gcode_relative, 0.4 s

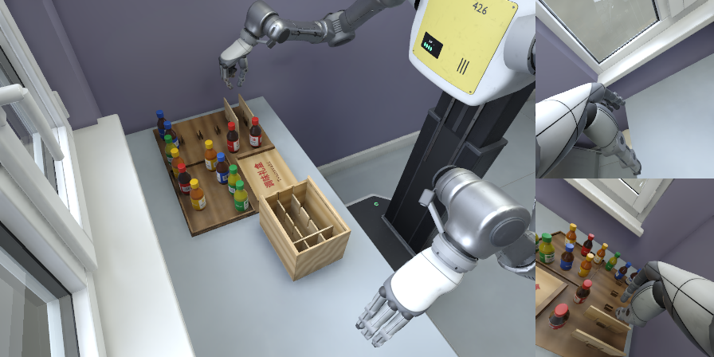R 508 -457 223, 0 2 -100, 100 -5 0, 4, tips 16 36 134, 17 65 136, 7 47 80, -11 44 71. L 566 410 332, 0 0 -100, -98 -17 0, 104, tips 9 10 133, 25 -112 135, 7 -113 135, -11 -113 131. Base. Camera 867 538 964, -28 -58 -76, -90 43 0

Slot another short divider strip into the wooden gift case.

T1 G91 G1 X-5.1 Y-6.2 Z-0.7 A0.0 B0.7 C-0.1 S4.1
